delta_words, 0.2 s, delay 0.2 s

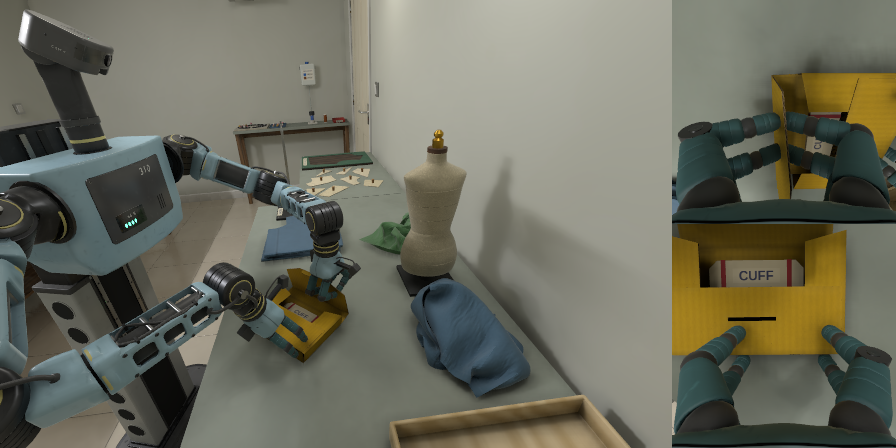R -153 526 499, 25 91 33, 79 0 -61, 79, tips 19 -48 131, 19 47 131, -19 48 131, -19 -48 131. L -48 513 606, -1 100 -2, -61 -2 -79, 0, tips 19 4 107, 19 -10 105, -19 -9 107, -19 5 107. Base. Camera 564, -3 45 89, 100 6 0

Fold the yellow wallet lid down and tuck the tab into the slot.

R down 4 near 1 tipaway 0 close 1t500501500i500501501m500500500r500500500 L left 16 up 18 near 21 tipaway 1 tipright 1t500497498i500500500m500505498r500497498 B500500500
